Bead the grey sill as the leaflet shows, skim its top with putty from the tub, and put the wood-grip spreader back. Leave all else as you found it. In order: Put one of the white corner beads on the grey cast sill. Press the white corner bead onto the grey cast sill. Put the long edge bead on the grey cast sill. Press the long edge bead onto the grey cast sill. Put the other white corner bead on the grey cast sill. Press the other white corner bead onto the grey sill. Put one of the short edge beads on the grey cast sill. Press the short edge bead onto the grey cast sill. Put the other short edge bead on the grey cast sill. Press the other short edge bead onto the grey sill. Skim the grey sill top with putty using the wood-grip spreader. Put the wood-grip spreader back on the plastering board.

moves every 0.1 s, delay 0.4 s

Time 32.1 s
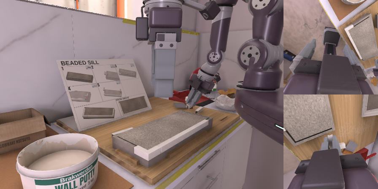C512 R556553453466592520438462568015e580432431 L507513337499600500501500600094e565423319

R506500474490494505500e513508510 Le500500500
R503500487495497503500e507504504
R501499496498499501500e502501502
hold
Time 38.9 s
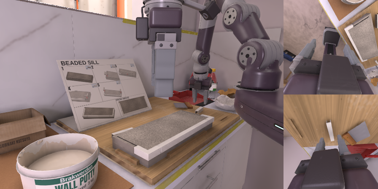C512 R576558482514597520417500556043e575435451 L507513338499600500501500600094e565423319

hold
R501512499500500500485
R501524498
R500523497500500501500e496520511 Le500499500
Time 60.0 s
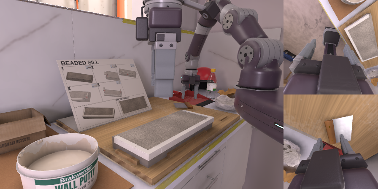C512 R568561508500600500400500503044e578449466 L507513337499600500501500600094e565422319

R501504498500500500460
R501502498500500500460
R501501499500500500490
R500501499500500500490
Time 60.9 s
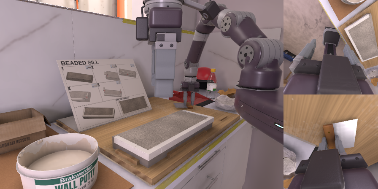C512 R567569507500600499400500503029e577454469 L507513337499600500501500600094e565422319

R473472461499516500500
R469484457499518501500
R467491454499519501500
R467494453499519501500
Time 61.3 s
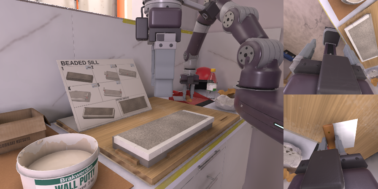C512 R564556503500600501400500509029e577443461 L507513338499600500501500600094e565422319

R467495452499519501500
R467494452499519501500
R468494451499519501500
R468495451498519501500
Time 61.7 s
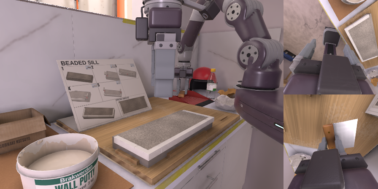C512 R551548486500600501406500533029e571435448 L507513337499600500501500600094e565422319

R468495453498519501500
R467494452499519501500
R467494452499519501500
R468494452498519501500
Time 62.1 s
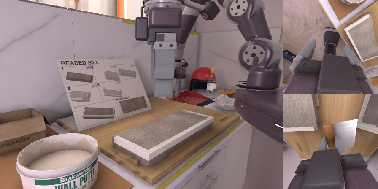C512 R535546465500600501421500561029e562431434 L507513337499600500501500600094e565422319

R467494452498519501500
R468494452499519501500
R468495452499519501500
R468495452499519501500
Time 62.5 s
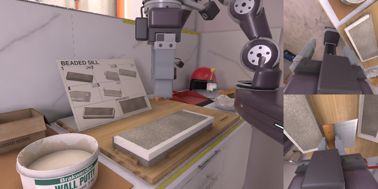C512 R522544449501600501438500578029e557430426 L507513337499600500501500600094e565422319

R468494453499519501500
R468494452498519501500
R468495453498519502500
R467495453498519503500
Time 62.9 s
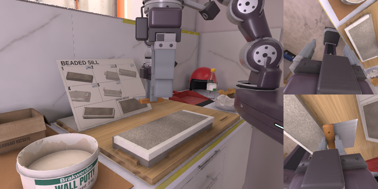C512 R508542430501600501462499592029e551432417 L507513337499600500501500600094e565422319

R466494453498518507500
R465494452497519511500
R465493451495519513500
R465494451492519513500
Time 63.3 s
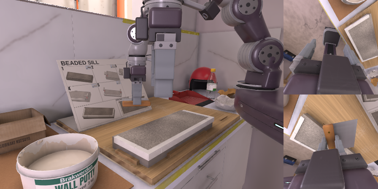C512 R493541411500600500489499599029e544435407 L507513337499600500501500600094e565422319

R464493451488518511500
R465493450484517510500
R465493449481517508500
R466493449479517506500
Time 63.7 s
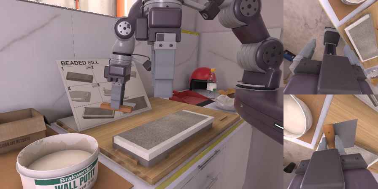C512 R478539392488599499516503599029e540439398 L507513337499600500501500600094e565422319

R466492450477516504500
R467493451477515503500
R472498458480512502500
R479502467484509501500
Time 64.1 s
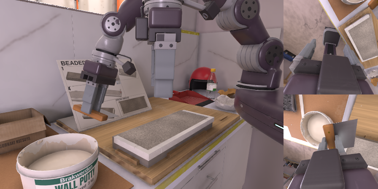C512 R461537369471594484542528586029e534446391 L507513337499600500501500600094e565422319

R488502482490505501500
R496500492495502501500
R500498498
hold
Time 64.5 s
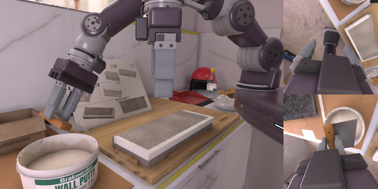C512 R448536353463587466555550567029e529453388 L507513337499600500501500600094e565422319

hold
hold
hold
hold
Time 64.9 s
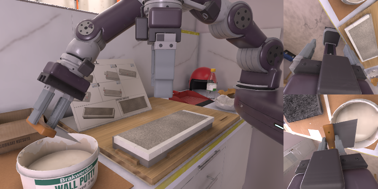C512 R445536348461583460558556560029e527457387 L507513337499600500501500600094e565422319

R502499501
hold
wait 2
R503516504498500501500
R504534508497499501500
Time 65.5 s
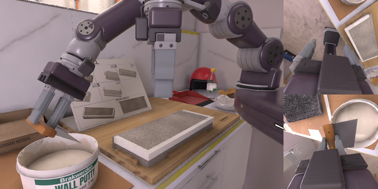C512 R445536348461583460558556560029e527457387 L507513337499600500501500600094e565422319

R504540508497500502500
R504534506498500502500
R504525503
R502516501
R502508500
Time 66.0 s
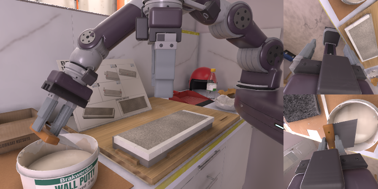C512 R446546350460581458557558558029e525462388 L507513337499600500501500600094e565422319

hold
hold
hold
R501498500
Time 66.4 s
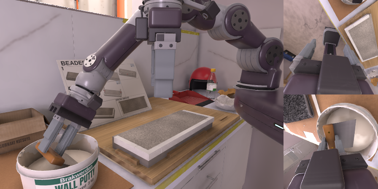C512 R446555351459580457556560558029e524466388 L507513337499600500501500600094e565422319

R500493500
R500487499
R500480497503500497500
R499476496507500493500
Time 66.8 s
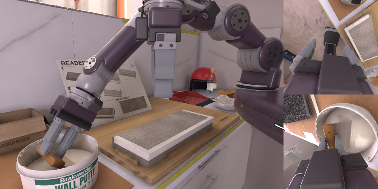C512 R446556351459580457556560558029e523466388 L507513337499600500501500600094e565422319

R499478497510500490500
R502482500513500488500
R514486506515500488500
R527490511514501489500
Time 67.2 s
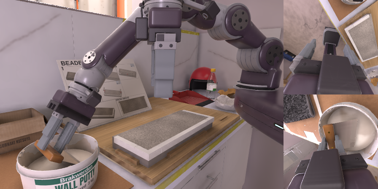C512 R446551350460582458557558558029e524464388 L507513337499600500501500600094e565422319

R542495515511501490500
R552500519509500492500
R555503523507499493500
R554504528505499494500
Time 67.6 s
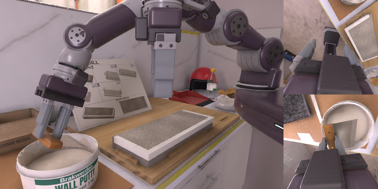C512 R448544350475593472565537567029e524464384 L506513337499600500501500600094e565422319

R549504534503500496500
R545505538
R544505541
R542505542
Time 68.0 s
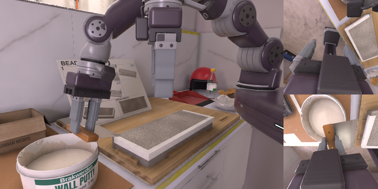C512 R470544358487598485568520570029e534448385 L507513337499600500501500600094e565422319

R541505543500500500500
R541506542
R540505542500500500500
R540506542499500501500
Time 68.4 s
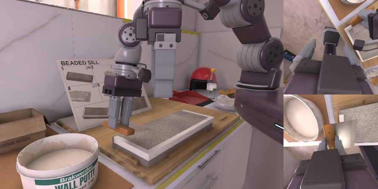C512 R486546371488598487569518571029e541440391 L507513337500600500501500600094e565422319

R539506541498500502500
R538506541497500503500
R537507540497500504500
R537508539497500504500
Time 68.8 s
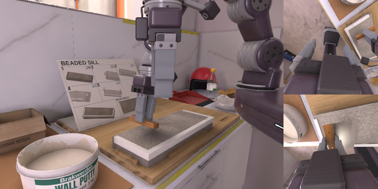C512 R503548388488598486568519570029e549433400 L507513337499600500501500600094e565422319

R534509535498500502500
R530510531
R526509528
R524506526e507502515
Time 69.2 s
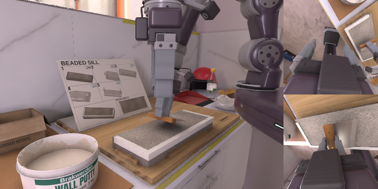C512 R519550404483596480567526569029e560432410 L507513337500600500501500600094e565422319

R524503525e505498516 Le500500500
R524502524e506498516
R521501520
R516501515
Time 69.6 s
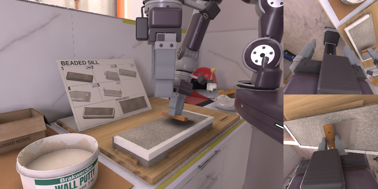C512 R532554417480595477566530569029e568435418 L507513337499600500501500600094e564422319

R509501508
R504501503
hold
hold
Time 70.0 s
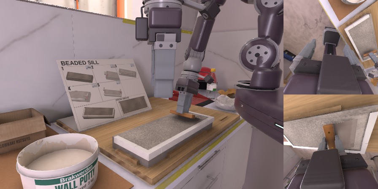C512 R541554427480596478567529569029e571434423 L507513337499600500501500600094e564422319

R499501494
R495501487499500501500
R490500480498500502500
R485500476e492501492 Le501500500
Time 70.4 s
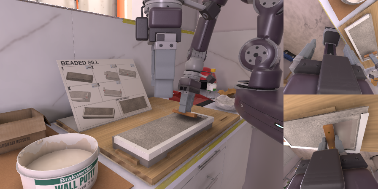C512 R543554429481596479567529569029e572434425 L507513337499600500501500600094e564422319

R481499474497500503500e489502491
R478499473496500503500
R477499473496500503500
R477499473496500503500
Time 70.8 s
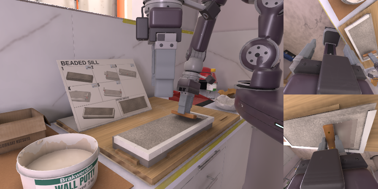C512 R540554424481596479567529569029e570434421 L507513337499600500501500600094e565422319

R477499473496500504500
R477499473496500504500
R477499473496500503500
R476499472496500503500
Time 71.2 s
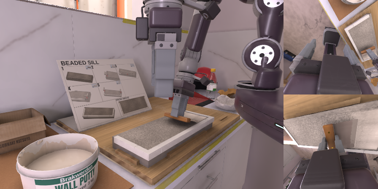C512 R532554415480595477566530568029e566434418 L507513337499600500501500600094e565422319

R476499472496500504500
R477498473495500504500
R476498473
R476499473496500503500
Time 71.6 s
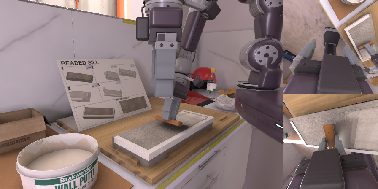C512 R522554405477594475566533568029e561435413 L507513337499600500501500600094e565422319

R477499473496500503500
R477499473495500503500
R476499473495500504500
R476499473
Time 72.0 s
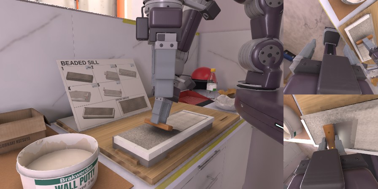C512 R511553393475593473565537566029e555438406 L507513337499600500501500600094e565422319

R476499473496500503500
R476499473496500503500
R476499473496500503500
R476499473496499503500
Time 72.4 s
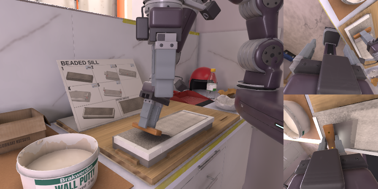C512 R501553383472591470564541565029e550440401 L507513337499600500501500600094e565422319

R476499473496499504500
R477498474496500504500
R482495480496500503500
R487488486
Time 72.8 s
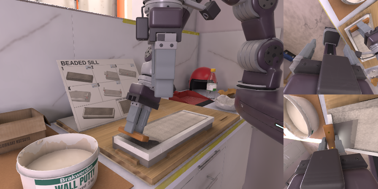C512 R492552374471590469563543564029e546441397 L507513337499600500501500600094e565422319

R489470489
R486456489
R472464485499500501500
R457479479498501501500
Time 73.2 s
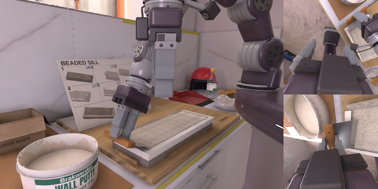C512 R483551364468588465561547563029e542444393 L507513337499600500501500600094e565422319

R449494478499501501500
R445497477497500503500
R447498478497500504500
R454497481497500504500
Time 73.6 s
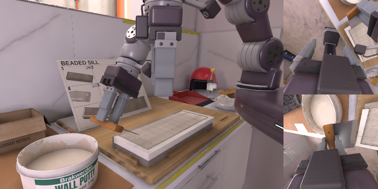C512 R473537359467587464560549563029e540441391 L507513337499600500501500600094e565422319

R471497488
R488498495
R497499498
hold
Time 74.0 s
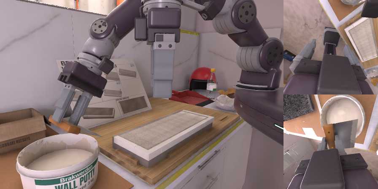C512 R450537350465585462559552561029e528455387 L506513337499600500501500600094e565422319

R501499500
hold
R501502501499500501500
R503516503496500503500
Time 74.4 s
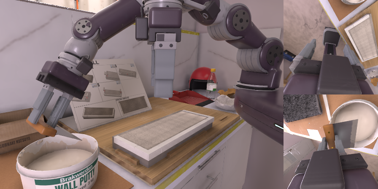C512 R444536348463584460559554561029e527458387 L507513337499600500501500600094e565422319

R504532506493500506500
R505538507494501506500
R504535506
R503526503499500501500
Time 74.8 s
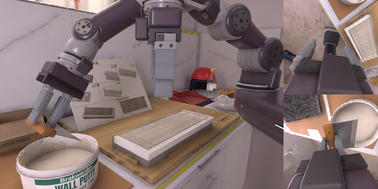C512 R444537348462583459558555560029e526458387 L507513337499600500501500600094e565422319

R502517501
R502508501
hold
hold
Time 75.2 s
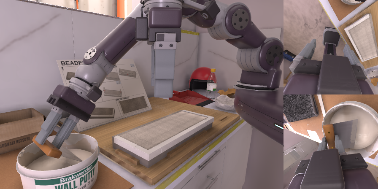C512 R446551350457578455555562556029e524463388 L507513337499600500501500600094e565422319

hold
R501498500
R501493500
R501487499
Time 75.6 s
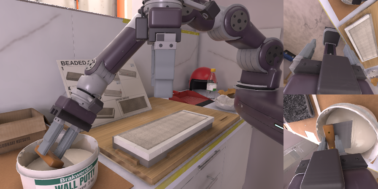C512 R446556350457578454554563556029e523466389 L507513337499600500501500600094e565422319

R500480497503500497500
R499477495507500493500
R499478497511500490500
R502482500514500488500
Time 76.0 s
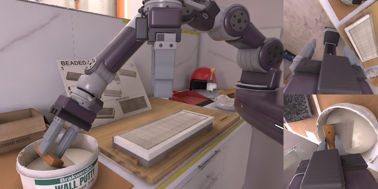C512 R446555350457578454554563556029e523466389 L507513337499600500501500600094e565422319

R514486507515501488500
R528490512514501489500
R543494515511500490500
R552500519509500491500
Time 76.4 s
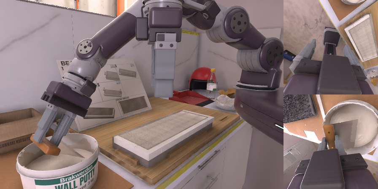C512 R445547349465585461559553561029e524462386 L507513337499600500501500600094e565422319

R555504524507500493500
R554505528505499495500
R550505534503499496500
R546505538502500497500
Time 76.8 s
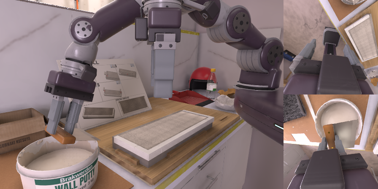C512 R455542353479595478567531568029e528457384 L507513337499600500501500600094e565422319

R543505540
R542505542500500500500
R542505543
R542506543500500500500
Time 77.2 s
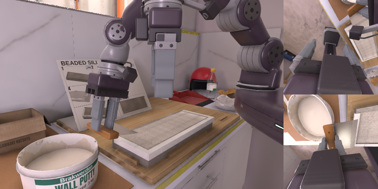C512 R479544365486598484568521570029e539441390 L507513337500600500501500600094e565422319

R541506542500500500500
R540506542499500501500
R539507542498500502500
R539508541497500503500
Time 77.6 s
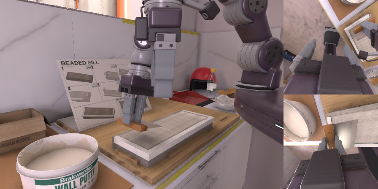C512 R495546380485598484568522570029e546435396 L507513337500600500501500600094e565422319

R539508540496500503500
R537508539497500503500
R533510535498500502500
R530511530
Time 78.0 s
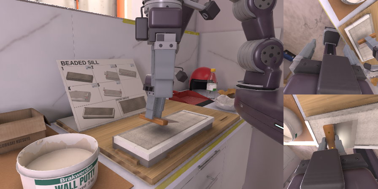C512 R511549397483597481567525569029e554432406 L507513337500600500501500600094e565422319

R527509527
R525505526
R525503525501500499500
R524503524e508500515
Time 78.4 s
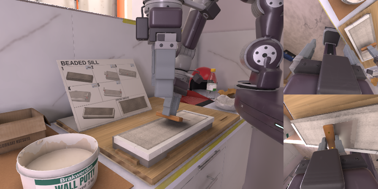C512 R526552412478594475566533568029e566434416 L507513337499600500501500600094e565422319

R520503520e506500513
R516502516e505501510
R510502509e503501506
Re501501503
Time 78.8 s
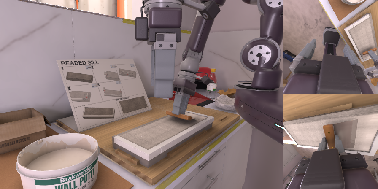C512 R536554423478595476566532568029e571435421 L507513337499600500501500600094e564422319

hold
hold
R495501496
R489501492
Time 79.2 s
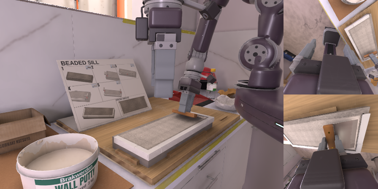C512 R543554429479595477566532568029e573435425 L507513337499600500501500600094e564422319

R483500486498500502500
R480499481497500503500
R477499476496500503500
R477499474496500503500
